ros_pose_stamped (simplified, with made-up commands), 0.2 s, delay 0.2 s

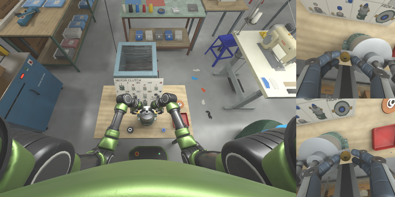R 429 -63 941, -1 -1 -100, -6 -100 1, 29, tips 0 -24 145, 12 22 146, -12 22 147. L 427 79 942, 0 1 -100, 6 -100 -1, 29, tips 0 24 145, 12 -22 146, -12 -23 147. Base. Head 0 63. Camera 95 0 1824, 45 0 -89, 0 -100 0
right_pose: {position: {x: 0.4290, y: -0.0631, z: 0.9415}, orientation: {x: 1.000, y: -0.029, z: -0.004, w: 0.007}}
right_gripper: {position: 0.0288}
right_thumb: {thumb_x: 0.0000, thumb_y: -0.0237, thumb_z: 0.1450}
right_index: {index_x: 0.0115, index_y: 0.0219, index_z: 0.1463}
right_middle: {middle_x: -0.0115, middle_y: 0.0225, middle_z: 0.1470}
left_pose: {position: {x: 0.4267, y: 0.0795, z: 0.9420}, orientation: {x: -1.000, y: -0.030, z: -0.001, w: 0.006}}
left_gripper: {position: 0.0290}
left_thumb: {thumb_x: 0.0000, thumb_y: 0.0240, thumb_z: 0.1450}
left_index: {index_x: 0.0115, index_y: -0.0216, index_z: 0.1460}
left_middle: {middle_x: -0.0115, middle_y: -0.0226, middle_z: 0.1466}
base: {forward: 0.0000, left: 0.0000, turn_left: 0.000}
head: {pan: 0.000, tilt: 1.098}

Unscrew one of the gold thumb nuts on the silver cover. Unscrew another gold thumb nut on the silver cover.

right_pose: {position: {x: 0.4314, y: -0.0617, z: 0.9413}, orientation: {x: 0.905, y: -0.424, z: -0.001, w: -0.001}}
right_gripper: {position: 0.0222}
right_thumb: {thumb_x: 0.0000, thumb_y: -0.0197, thumb_z: 0.1450}
right_index: {index_x: 0.0115, index_y: 0.0185, index_z: 0.1463}
right_middle: {middle_x: -0.0115, middle_y: 0.0169, middle_z: 0.1460}
left_pose: {position: {x: 0.4266, y: 0.0791, z: 0.9418}, orientation: {x: -0.929, y: 0.369, z: 0.000, w: 0.001}}
left_gripper: {position: 0.0232}
left_thumb: {thumb_x: 0.0000, thumb_y: 0.0205, thumb_z: 0.1452}
left_index: {index_x: 0.0115, index_y: -0.0183, index_z: 0.1470}
left_middle: {middle_x: -0.0115, middle_y: -0.0181, middle_z: 0.1466}
